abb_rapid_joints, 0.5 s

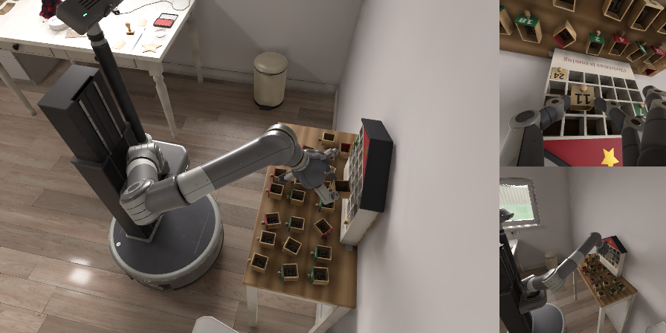R joints 63 58 108 84 -92 81 -94, 746 -50 222, 63 20 -75, -25 97 4, 40, tips 0 -33 176, 30 109 169, 0 30 178, -30 109 169. Torso joints 464. Base. Camera 627 -616 1050, -14 56 -81, 97 24 -1
MoveAbsJ [62.6,58.1,108.0,84.0,-91.7,80.7,-94.2], vmax, fine, tool0;
g_MoveTo 40.2;
Set_thumb [0.0,-33.2,176.1];
Set_index [30.3,109.1,168.6];
Set_middle [0.0,30.3,178.3];
Set_ring [-30.3,108.5,169.3];
Set_torso [463.9];
Set_base [0.0,0.0,0.0];

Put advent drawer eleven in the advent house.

MoveAbsJ [60.9,58.1,106.8,81.3,-91.6,80.4,-95.6], vmax, fine, tool0;
g_MoveTo 25.3;
Set_thumb [0.0,-28.7,175.3];
Set_index [30.3,108.8,168.8];
Set_middle [0.0,24.9,176.8];
Set_ring [-30.3,108.3,169.5];
